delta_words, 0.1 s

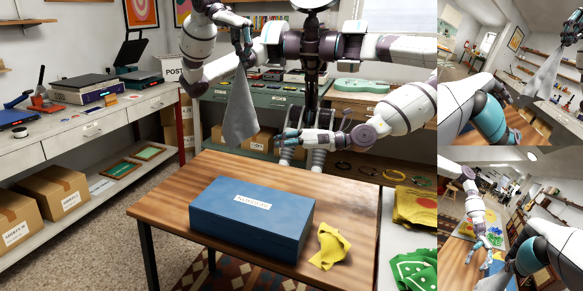R 87 151 1061, 18 96 -19, 65 -26 -71, 0, tips 19 47 154, 26 64 155, 6 62 155. L 233 441 987, -64 41 65, 76 26 59, 59, tips 21 -18 153, 30 -98 155, 6 -98 155. Base. Camera 1456, -1 42 91, 100 2 0

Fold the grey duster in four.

R right 4 up 15 away 1 tipaway 0 open 1t505528489i503482493m501492496 L left 13 up 1 away 2 tipaway 7 ccw 3 tipleft 5 open 1t500500500i500500500 B500500500
